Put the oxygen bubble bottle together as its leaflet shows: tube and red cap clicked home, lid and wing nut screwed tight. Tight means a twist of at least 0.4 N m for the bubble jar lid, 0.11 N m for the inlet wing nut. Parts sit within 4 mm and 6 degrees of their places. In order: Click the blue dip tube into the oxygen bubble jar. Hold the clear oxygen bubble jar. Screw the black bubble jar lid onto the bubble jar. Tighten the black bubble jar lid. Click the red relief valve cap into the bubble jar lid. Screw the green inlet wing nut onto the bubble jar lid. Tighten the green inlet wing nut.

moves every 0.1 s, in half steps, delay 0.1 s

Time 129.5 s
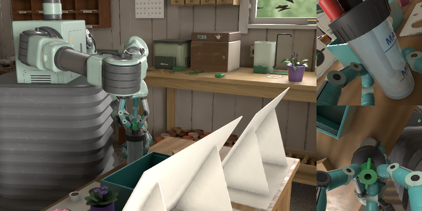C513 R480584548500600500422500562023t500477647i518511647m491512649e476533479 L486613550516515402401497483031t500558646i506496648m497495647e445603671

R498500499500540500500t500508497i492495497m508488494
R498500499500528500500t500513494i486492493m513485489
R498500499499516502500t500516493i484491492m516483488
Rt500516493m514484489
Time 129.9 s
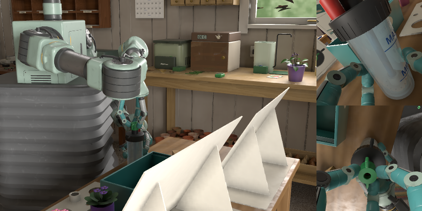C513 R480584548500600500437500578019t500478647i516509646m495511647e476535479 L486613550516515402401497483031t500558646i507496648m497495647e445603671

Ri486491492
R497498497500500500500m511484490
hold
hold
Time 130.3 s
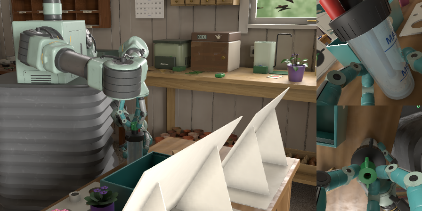C513 R480584548500600500438500579019t500478647i516509646m496511646e477536480 L486613550516515402401497483031t500558646i507496648m497495647e445603671

R498498499500514500500m510483491
R497498500500528500500
R497498500499540502500
R496498499499540502500
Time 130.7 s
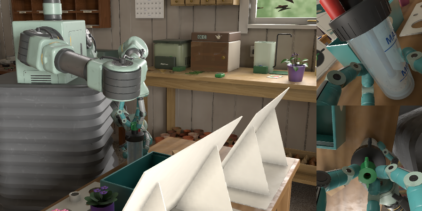C513 R480584548500600500446500584019t500478647i516509646m496511646e476536479 L486613550516515402401497483031t500558646i507496648m497495647e445603671

R497498497499530502500
Rm509482491
hold
hold
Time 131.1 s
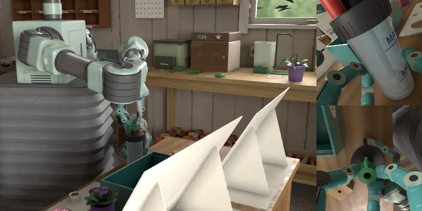C513 R480584548500600500460500592019t500477647i516509646m497511646e476538480 L486613550516515402401497483031t500558646i507496648m497495647e445603671

R497498500500500500500t500512495i489493494m509490494 L499504504t500476498i474515479m523516480
R497496500t500504498i496498498m502495498 L501502506t500492500i490506494m509506494
Rt500499500i501500500m499500500 L501498506t500501500i501500500m499500500
R497492500t500498500i502501500m498500500 L501496506t500502500i501499500m498499500
R497480500t500497500i502502500m497501500 L502492504t500502500i502499499m497499500
R497464500t500496500i503502500m496501500 L500490503t500503500i502498499m497498499
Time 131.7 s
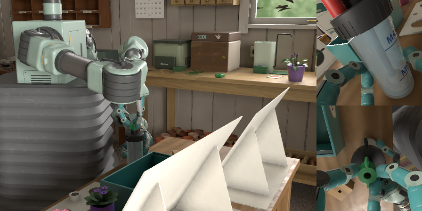C513 R480584548500600500460500592022t500476647i518510646m496513646e476538480 L486613551516516403401498483037t500561646i510495649m496494647e445603671

R497446500t500489499i510506500m479508499 Lt500510500i515491498m483492499
R499434502t500485499i515509500m473508499 L497492503t500518500i528483499m469484500
R499426502t500490499i512507500m477506500 L496490515t500517501i534481500m462480501
R497424503t500497500m487502501 L494486529t500506501i529483499m468483500
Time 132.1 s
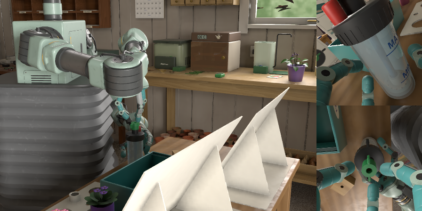C513 R480576548500600500460500592045t500465647i526515646m480517646e477533480 L487612551516516403401498483063t500572646i521488647m482488647e445603671

R496434502 L490480546t500501500i518490499
R496448502 L488476558t500497500
R497468500 L488474565t500497500m493498499
R499484502 L488472565t500495500m497499499
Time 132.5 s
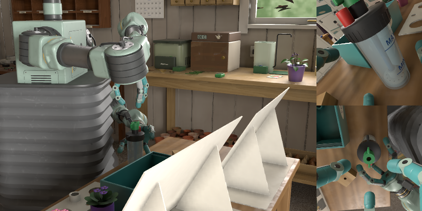C513 R480565548500600500460500592060t500462647i533519646m467520647e479525481 L485610558516516403401498483112t500579647i549472647m452471647e444601678

L488472565t500493500m499500500
L487474562t500492500
L488476555t500492500
L490480546t500493500
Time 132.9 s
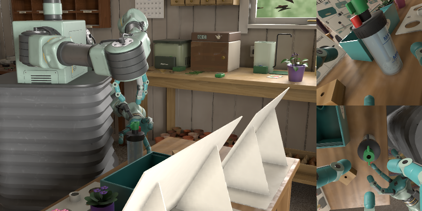C513 R480563548500600500460500592060t500462647i533519646m467520647e479523481 L484605569516516403401498483109t500571647i550471647m449471647e442596689

L493486528t500494500
Lt500494500
Lt500494500
hold
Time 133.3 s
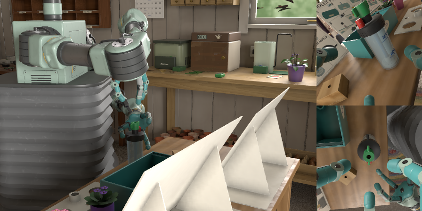C513 R480563548500600500460500592060t500462647i533519646m467520647e479523481 L483603575516516403401498483103t500563647i550471647m449471647e441592695

hold
L497496500
Lt500499500
hold
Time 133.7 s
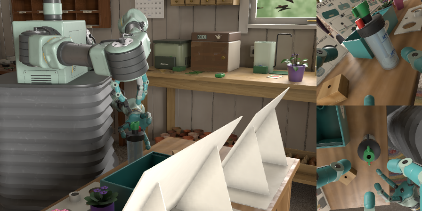C513 R480563548500600500460500592060t500462647i533519646m467520647e479523481 L483603575516516403401498483100t500559647i550471647m449471647e441592695

hold
hold
hold
hold
